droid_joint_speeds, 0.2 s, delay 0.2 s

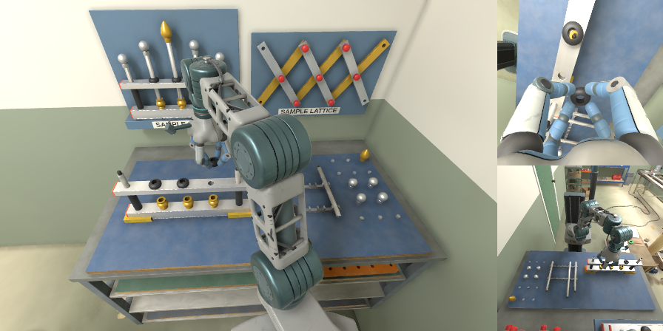R joints -25 -2 11 82 5 87 50, 546 235 229, 1 0 -100, 89 -46 1, 32, tips 0 -24 157, 25 0 157, 0 27 157, -26 0 157. Torso joints 586. Base. Head -4 43. Camera 23 158 683, 73 -5 -68, -6 -100 0

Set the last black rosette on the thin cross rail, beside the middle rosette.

[-0.03, 0.04, -0.18, 0.41, -0.26, -0.21, 0.22, 0.89, 0.000, 0.000, 0.000, 0.000, 0.000, 0.000, 0.000, 0.000, 0.000, 0.000, 0.000, 0.000, 0.000, 0.000, 0.000, 0.00, 0.00, 0.00]
